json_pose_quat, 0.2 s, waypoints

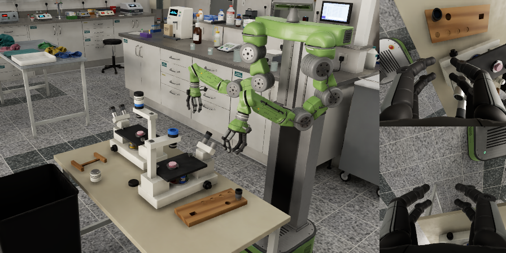R 178 -572 161, 0 0 -100, 20 98 0, 50, tips 19 -33 147, 18 33 146, -18 33 146, -18 -33 146. L 456 55 206, 33 -1 -95, 91 -29 31, 28, tips 18 22 147, 18 -22 147, -18 -22 146, -18 22 147. Base. Camera 1575 1134 976, -57 -72 -39, -79 62 2
{"right": {"position": [0.178, -0.572, 0.161], "rotation": [0.001, 0.099, 0.995, 0.000], "gripper": 0.050, "thumb": [0.019, -0.033, 0.147], "index": [0.018, 0.033, 0.146], "middle": [-0.018, 0.033, 0.146], "ring": [-0.018, -0.033, 0.146]}, "left": {"position": [0.456, 0.055, 0.206], "rotation": [0.102, 0.792, 0.588, 0.130], "gripper": 0.028, "thumb": [0.018, 0.022, 0.147], "index": [0.018, -0.022, 0.147], "middle": [-0.018, -0.022, 0.146], "ring": [-0.018, 0.022, 0.147]}, "base": [0.000, 0.000, 0.000]}

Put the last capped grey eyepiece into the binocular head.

{"left": {"position": [0.481, 0.098, 0.172], "rotation": [0.072, 0.744, 0.660, 0.075]}}
